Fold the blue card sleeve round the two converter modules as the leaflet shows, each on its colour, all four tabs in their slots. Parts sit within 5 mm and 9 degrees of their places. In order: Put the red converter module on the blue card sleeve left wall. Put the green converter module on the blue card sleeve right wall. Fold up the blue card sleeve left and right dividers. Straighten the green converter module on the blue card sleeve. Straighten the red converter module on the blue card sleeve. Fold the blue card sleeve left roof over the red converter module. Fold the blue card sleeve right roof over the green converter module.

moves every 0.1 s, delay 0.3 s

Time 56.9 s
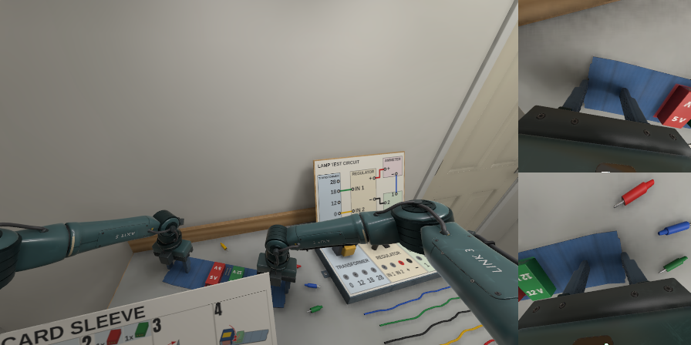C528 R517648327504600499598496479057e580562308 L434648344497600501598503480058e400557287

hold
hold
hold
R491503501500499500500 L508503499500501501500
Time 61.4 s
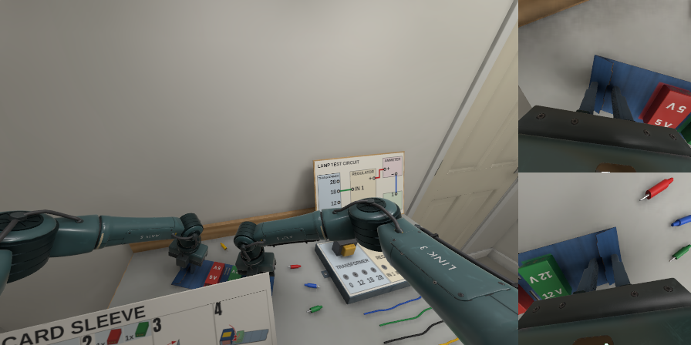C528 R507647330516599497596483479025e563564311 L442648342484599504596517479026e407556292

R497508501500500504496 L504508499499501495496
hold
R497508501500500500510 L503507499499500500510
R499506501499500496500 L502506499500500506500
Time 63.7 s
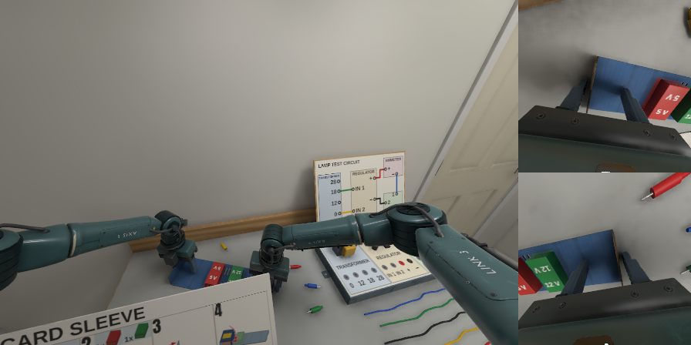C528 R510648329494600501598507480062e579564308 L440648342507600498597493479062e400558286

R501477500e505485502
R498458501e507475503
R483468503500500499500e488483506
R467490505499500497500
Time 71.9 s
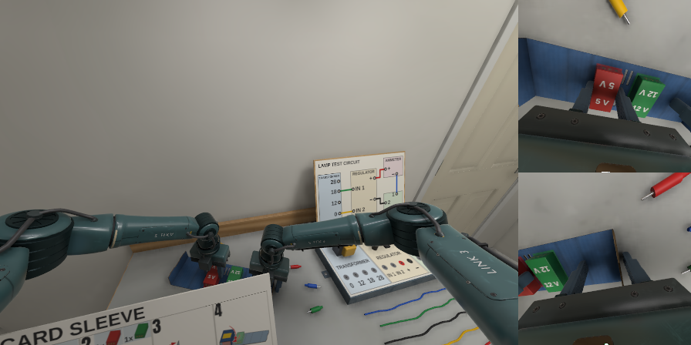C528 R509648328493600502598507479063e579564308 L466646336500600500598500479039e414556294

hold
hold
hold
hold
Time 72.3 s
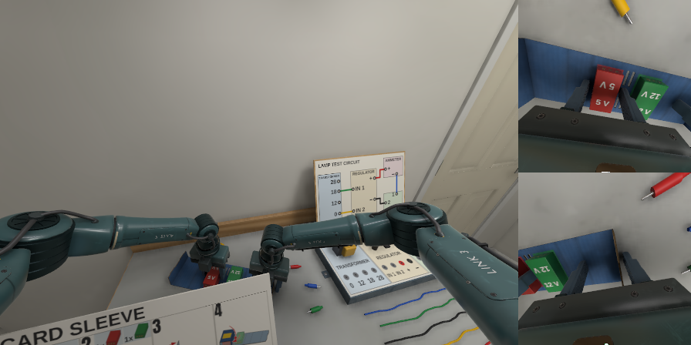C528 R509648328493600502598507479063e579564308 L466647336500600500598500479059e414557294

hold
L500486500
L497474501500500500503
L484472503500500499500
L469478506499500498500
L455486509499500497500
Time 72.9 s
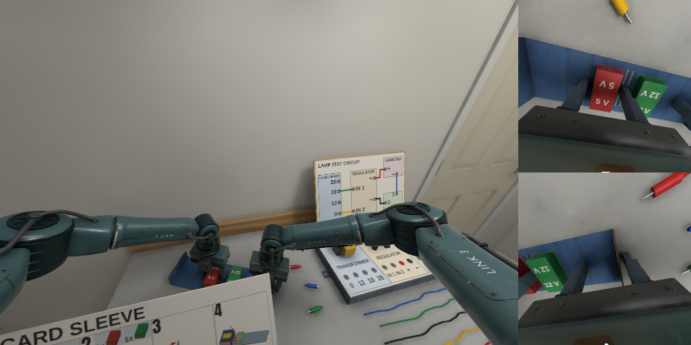C528 R509648328493600502598507479063e579564308 L466643336500600500598500479060e412554294

L449494510499500496500
L457504508499500496500
L472513505
L486522503500500499500
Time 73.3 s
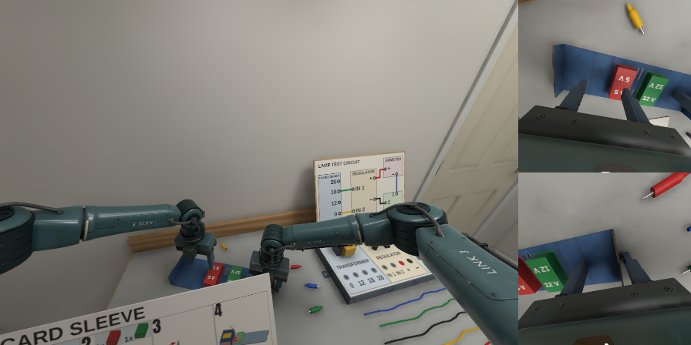C528 R509648328493600502598507479063e579564308 L451635340504600499598496479063e400551287

L496527501
L500525500
L500517500e505506502
L500509500
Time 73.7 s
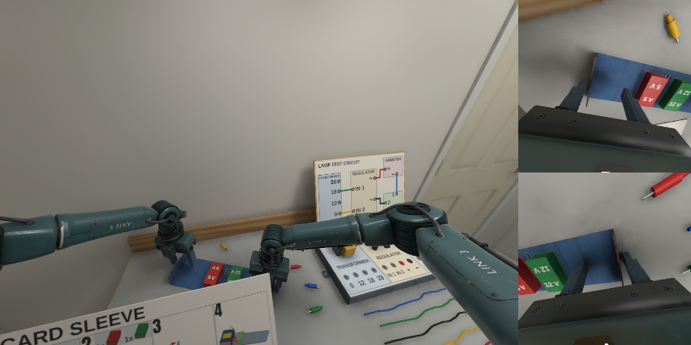C528 R509648328493600502598507479063e579564308 L440640342507600499597493479063e398554285

hold
hold
hold
hold
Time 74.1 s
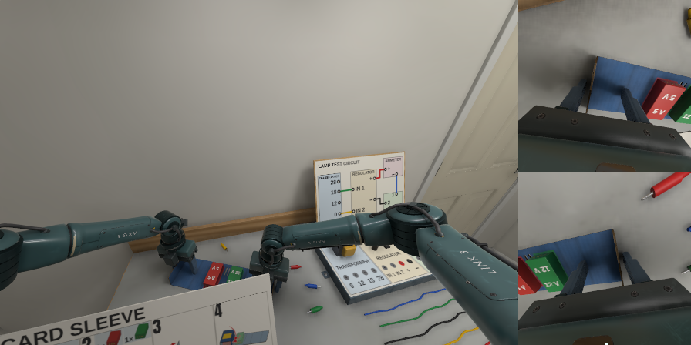C528 R509648328493600502598507479063e579564308 L440648342507600499597493479063e400558286

R497500501 L504500499
R493501501 L508500498
R492501501 L508500499
R494500502 L506500499
hold
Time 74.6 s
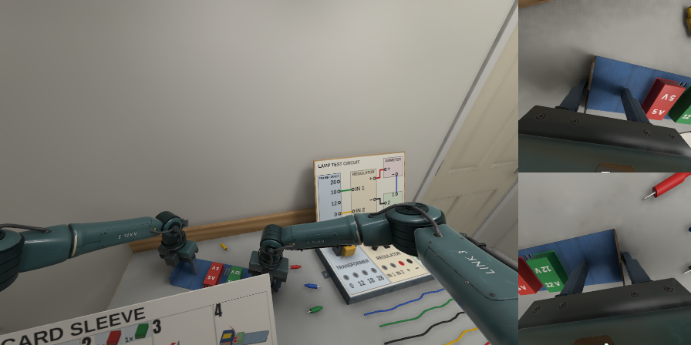C528 R508648329493600502598507479063e578564308 L441648342507600499597493479063e400558286

R495499501500500501497 L505500500500500499497
R495496501 L506497500500500500497
R495492501500499501500 L507493499
R494488501 L508489498
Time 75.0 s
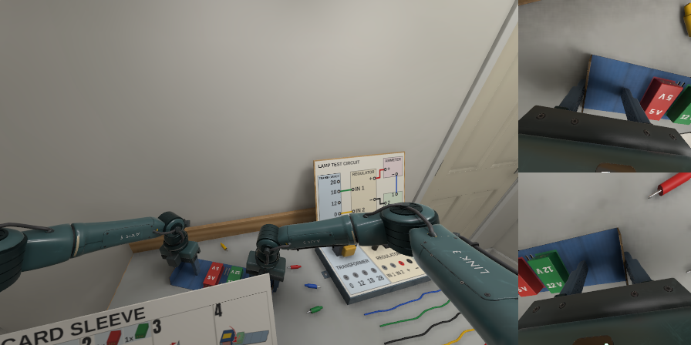C528 R507648329495600501598506479064e576565308 L442648341506600499598494479064e401558287

R492486501501500501500 L509487498500501499500
R493490500 L508492499
R494496500 L507498499
hold
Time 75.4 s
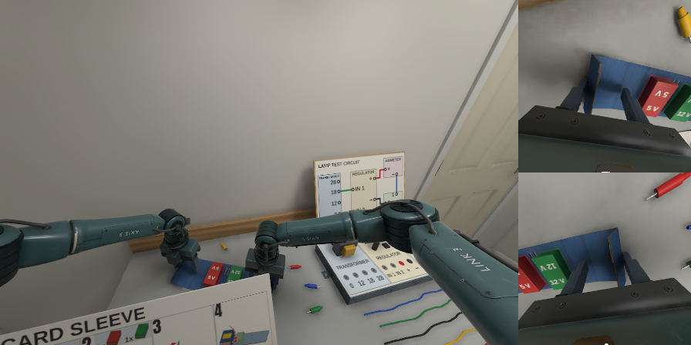C528 R507645329496600501598504479062e576563309 L442645341504600499598496479062e401556287

hold
hold
hold
hold
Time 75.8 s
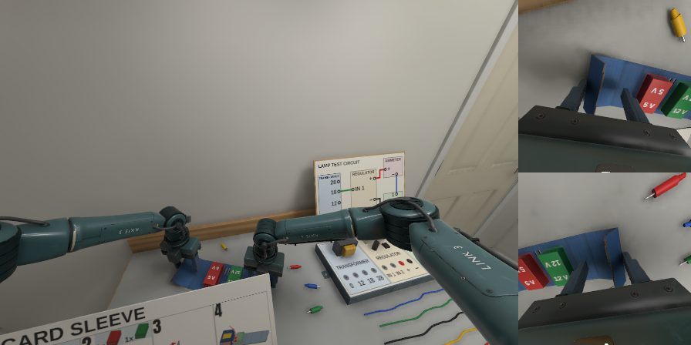C528 R507643329497600501598503479062e575562309 L443643341503600500598497479062e401555287

R492493501 L509494498499500498500
R488486502 L512487497
R485484503 L516485497
R484487503 L517487497
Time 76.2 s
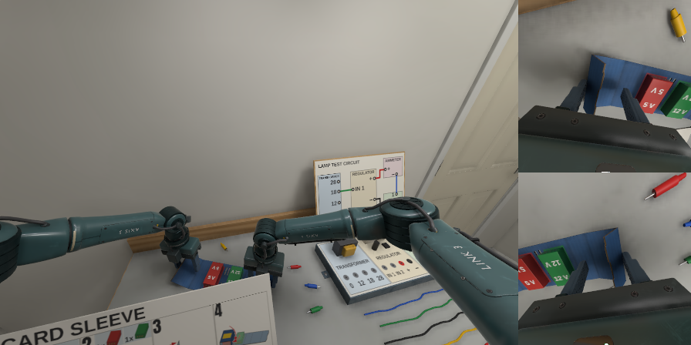C528 R506643329497600501598503479062e575562309 L443643341503600500598497479062e401555287

R484489503 L518490496
R486493503 L516493497
R495498501 L506499499
R506503499 L494504501
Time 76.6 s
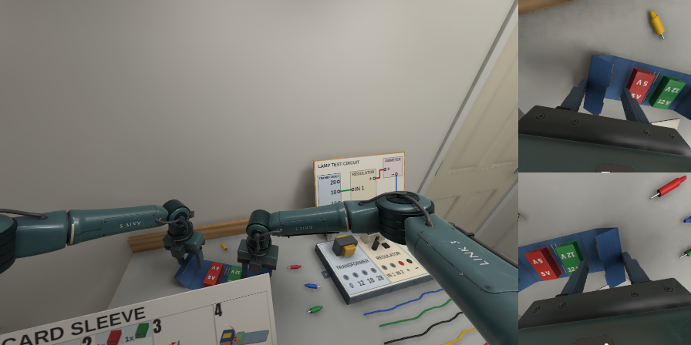C528 R500636331496600502598504479061e571559311 L449636340504600499598496479062e401551288

R513508497 L487508502
R515510497 L486510503
R515512497 L485512503
R513514497 L486513502
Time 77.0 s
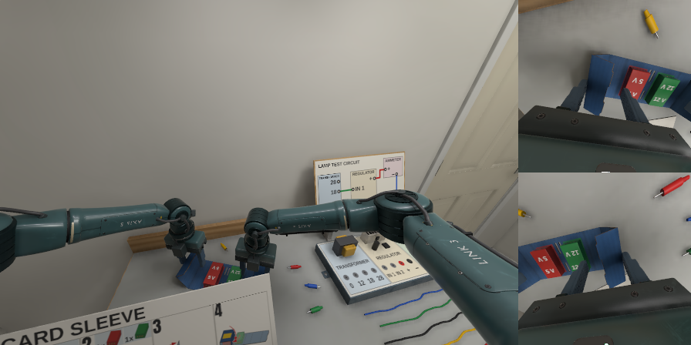C528 R501636330495600502598505479061e572558310 L448636340504600499598495479061e401551288

R509518498499500497500 L491513502
R504521499498500495500 L497512501
R501520500499500495500 L500509500
R500514501500500497500 L500505500
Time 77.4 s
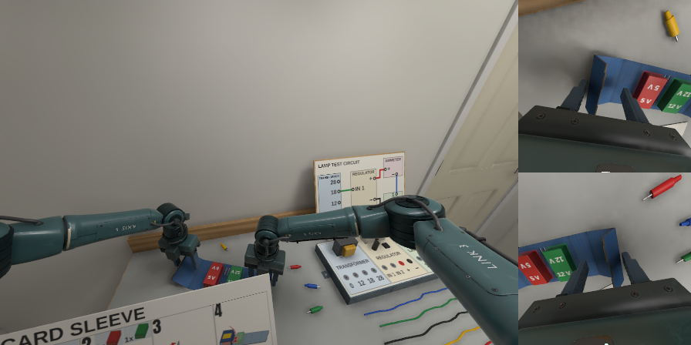C528 R507641329495600502598505479061e577561309 L442641341505600499598495479061e400554286

R500507500 L500502500
R500503500
hold
hold
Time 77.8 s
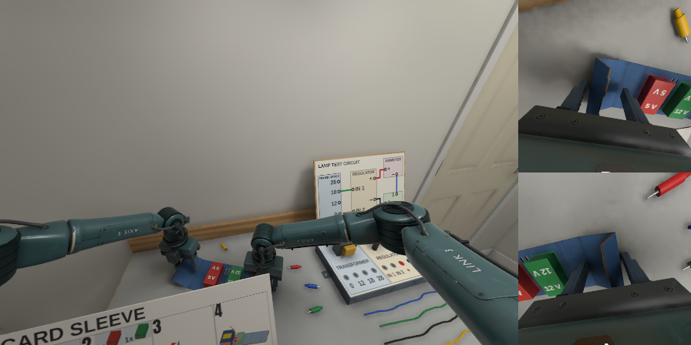C528 R507648329501600500598499479061e573564309 L442645342505600499598495479061e400556287

hold
L508493496499500496500
L516486492499500493500
L520484492499500493500e496492499
Re497499501 L523488494498500494500
L523491496499500497500
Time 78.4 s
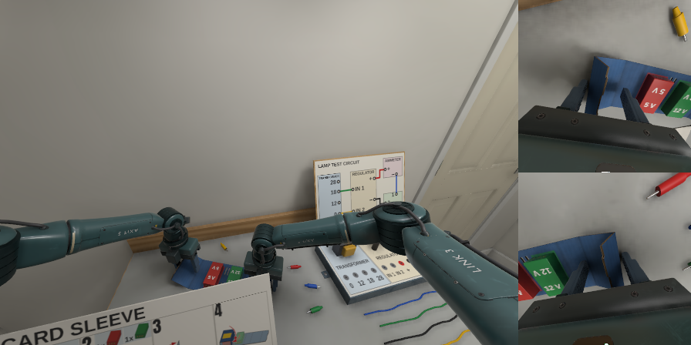C528 R507648329501600500598499479061e573565309 L444644341507600498598492479061e400556286

L520494497
L517494497500500501500
L514493498500500502500
L515493498501500502500
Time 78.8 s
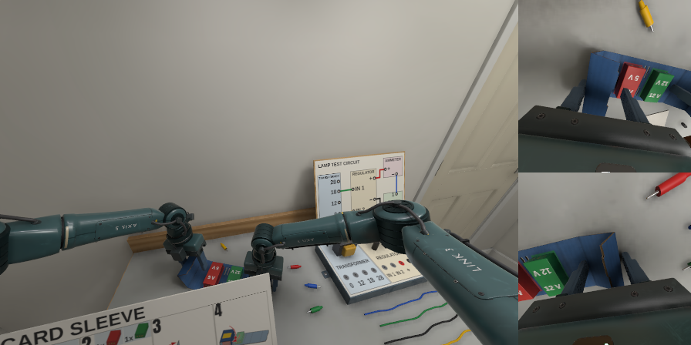C528 R507648329501600500598499479061e573564309 L454637338515599497597485479061e400553287

L518494497501500502500
L519496497500500502500
L519499497500501502500
L519502497501501502500
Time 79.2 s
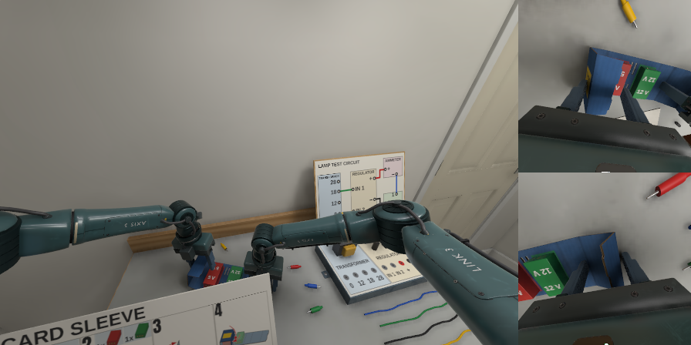C528 R507648329501600500598499479061e573564309 L459635336512599497597487479061e403551289

L518505497501500502500
L515507497500500502500
L512507498
L509507498
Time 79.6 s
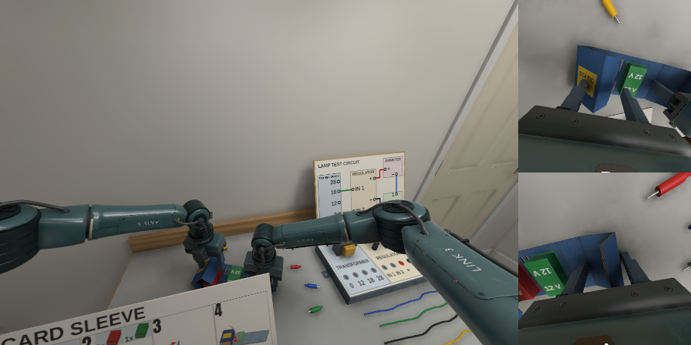C528 R507648329501600500598499479061e573564309 L468634335509600498597491479061e408550292

L506506499
hold
L501502500
hold
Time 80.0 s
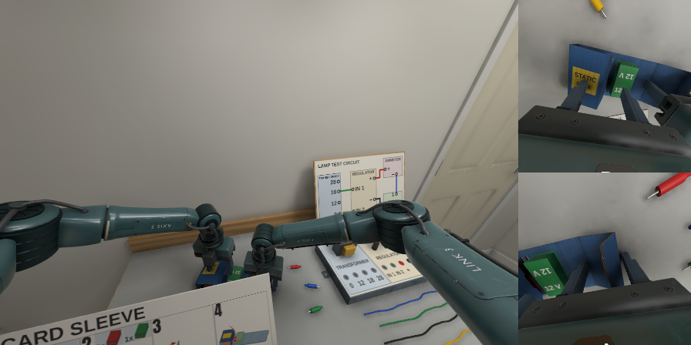C528 R507648329501600500598499479061e573564309 L473636333507600498597493479061e413552294

hold
hold
hold
hold
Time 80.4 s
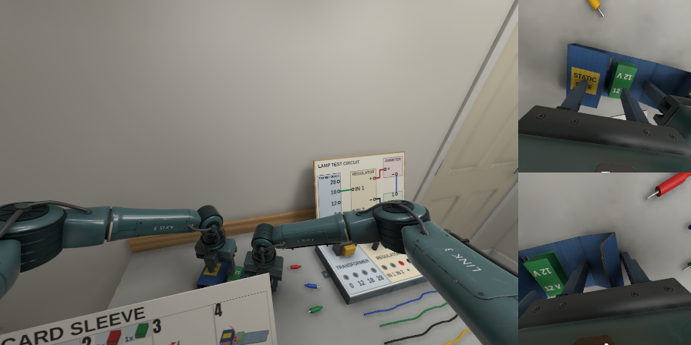C528 R507648329501600500598499479061e573564309 L474637333507600498597493479061e413552295

L498502501
L498503501
L499503500
L500503500
L501503500
L502503500
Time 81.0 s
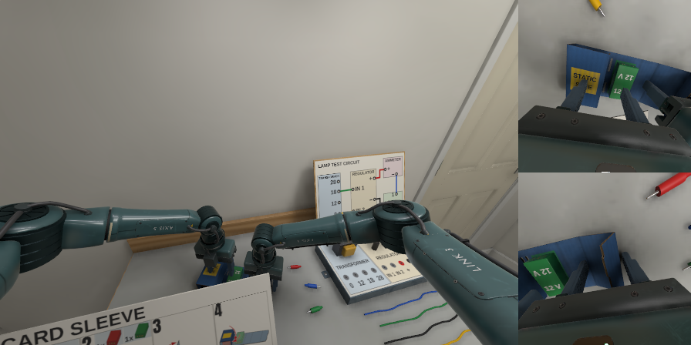C528 R507648329501600500598499479061e573564309 L474638333507600498597493479061e413553294

L501503500
L501503500500500500500
hold
hold
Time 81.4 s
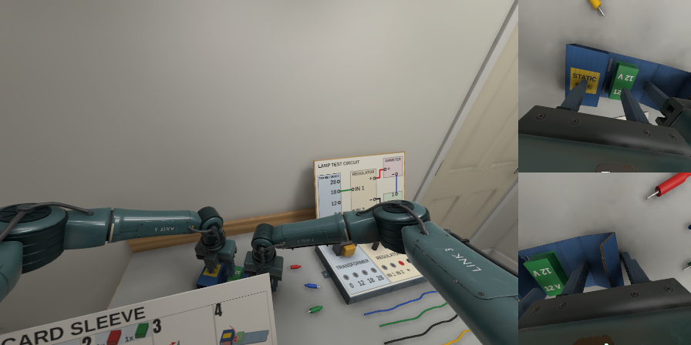C528 R507648329501600500598499479061e573564309 L474638333507600499597493479061e414553295

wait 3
L487495502499500499540
L473488505499500498540
L459491509500499497540
L451499510500500496540
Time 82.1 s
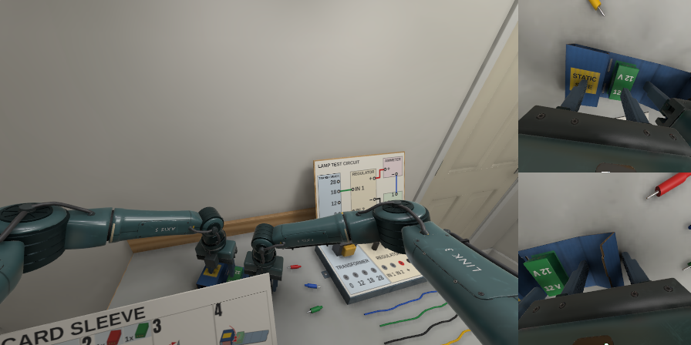C528 R507648329501600500598499479061e573564309 L474638333506600499597494479061e414553295

L447503511499500496540
L450505510499500497539
L462512508499500498500
R499501500500500500500 L479519505
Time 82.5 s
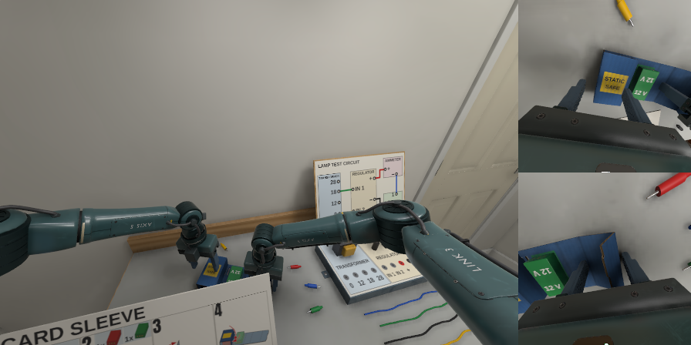C528 R507648329501600500598499479061e573564309 L458636337510599498597490479071e402552289

R496491501501500505500 L493519502e502507500
R491479502502500510500 L502514500e504504502
R485475503502500510500 L504507499e504502503
R479479504501500508500
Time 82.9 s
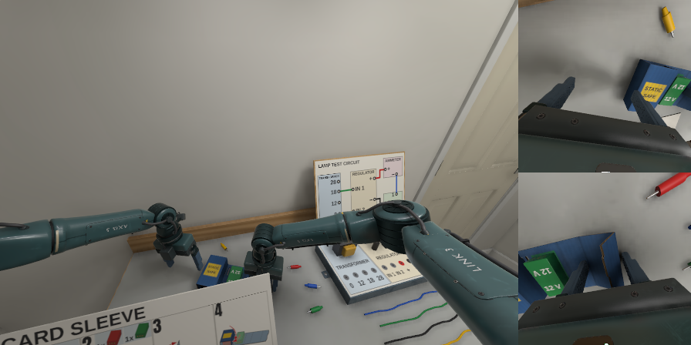C528 R507648329500600500598501479061e574563309 L441642340513599497597486479110e397556284

R476486504500500505500
R477491504500500503500
R481493504500500501500
R484493504500500499500
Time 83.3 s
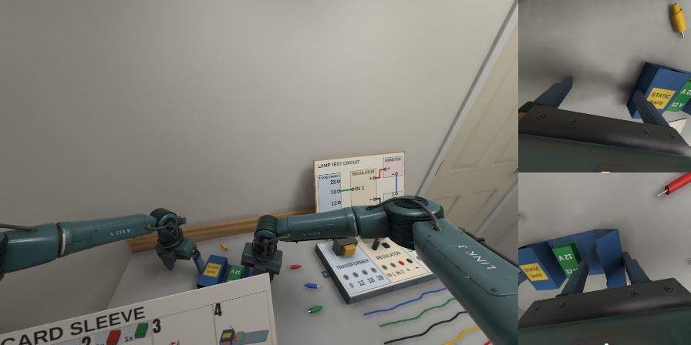C528 R501639330487599503597513480061e576561309 L442644340513599497597486479110e398557285

R484493503500500497500
R482492503500500497500
R481494504500500498500
R480497504500500498500
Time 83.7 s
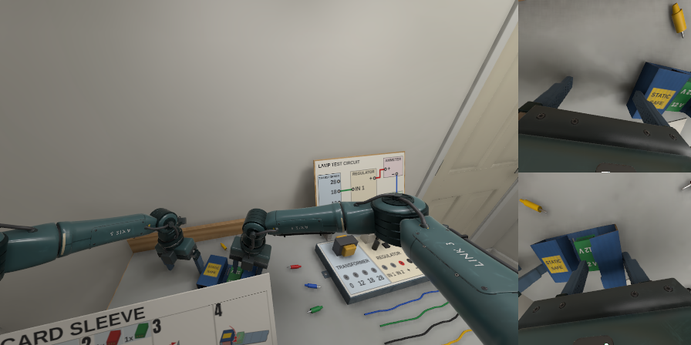C528 R493636332486599503597514479061e569560311 L442644340513599497597486479110e398556285

R480500504500500498500
R480503504499500498500
R483507503499500498500
R486508503
